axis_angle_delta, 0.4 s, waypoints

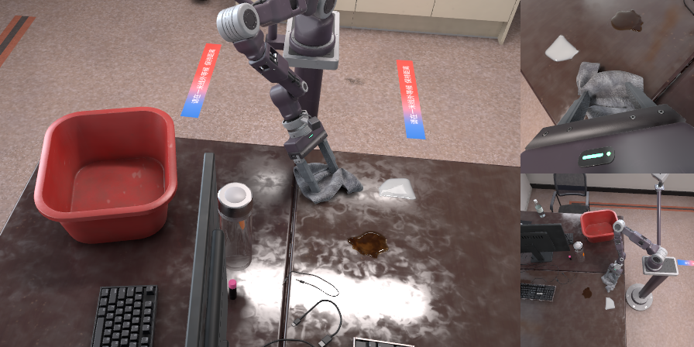R 426 65 19, 33 50 -80, 83 -55 0, 78. Camera 1437 -18 1096, -68 -6 -73, -11 99 2

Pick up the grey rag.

position: 0.1 0.0 -0.2; rotation: -0.38 -0.80 0.47 0.6; gripper: 6.8
